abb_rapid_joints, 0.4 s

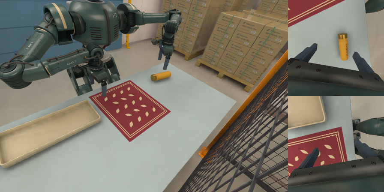R joints 61 50 -69 137 77 -102 -8, 298 -168 65, -1 0 -100, -100 0 1, 110. L joints 103 57 -96 118 -81 91 -63, 396 225 156, 0 -1 -100, -83 55 0, 110. Torso joints 338. Base. Camera 861 -456 570, -48 58 -65, 68 72 14
T_ROB_R: MoveAbsJ [61.1,50.5,-68.8,137.2,76.6,-102.1,-8.2], vmax, fine, tool0;
T_ROB_R: g_MoveTo 110.0;
T_ROB_L: MoveAbsJ [103.4,56.9,-95.8,117.7,-80.8,91.1,-62.9], vmax, fine, tool0;
T_ROB_L: g_MoveTo 110.0;
Set_torso [337.6];
Set_base [0.0,0.0,0.0];

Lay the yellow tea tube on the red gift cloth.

T_ROB_L: MoveAbsJ [99.3,67.3,-98.8,122.1,-86.6,88.0,-52.0], vmax, fine, tool0;
Set_base [-0.2,-0.1,0.0];
